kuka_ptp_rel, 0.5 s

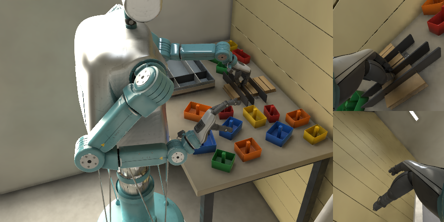R joints -47 -2 12 139 -6 35 17, 307 -269 292, 99 0 -10, 10 0 99, 96, tips 15 -12 123, 21 106 124, 4 106 125. L joints 42 20 -38 74 17 -63 32, 602 198 43, 0 0 -100, -100 -1 0, 0, tips 15 -39 124, 21 -53 125, 4 -53 125. Torso joints 357. Base. Camera -184 -1142 1107, 23 75 -62, 95 -31 -3

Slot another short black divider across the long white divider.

L: PTP_REL {A1 1.60, A2 1.75, A3 1.30, A4 6.38, A5 2.20, A6 -6.74, A7 -0.71}
L: SET_middle({middle_x 0.1, middle_y 1.4, middle_z -0.5})
